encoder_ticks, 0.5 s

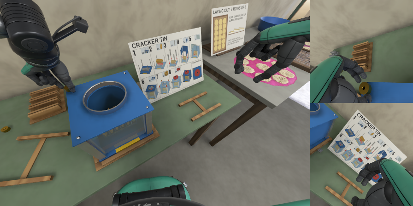R joints 81 105 -43 134 111 -70 6, 363 -291 301, 0 0 -100, 88 48 0, 31, tips 15 24 124, 23 70 125, 7 70 125, -10 40 66, -22 39 59. L joints 139 55 -121 125 76 -97 118, 459 244 213, 1 0 -100, -58 -81 -1, 32, tips 15 -23 124, 24 -71 126, 7 -70 125, -10 -40 64, -21 -38 55. Torso joints 212. Base. Head -7 42. Camera 152 -10 474, 62 -9 -78, -12 -99 2
2969,3248,1563,3573,3315,1250,2116,31,15,24,124,23,70,125,7,70,125,-10,40,66,-22,39,59,3628,2669,669,3475,2917,939,3394,32,15,-23,124,24,-71,126,7,-70,125,-10,-40,64,-21,-38,55,212,0,0,2048,1969,2529

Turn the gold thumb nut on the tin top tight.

2968,3245,1564,3573,3313,1249,2118,31,15,24,124,23,70,125,6,70,125,-10,40,66,-21,39,59,3635,2729,655,3483,2884,941,3348,23,14,-23,125,24,-71,126,7,-70,125,-10,-41,64,-21,-38,55,212,0,0,2048,1969,2527
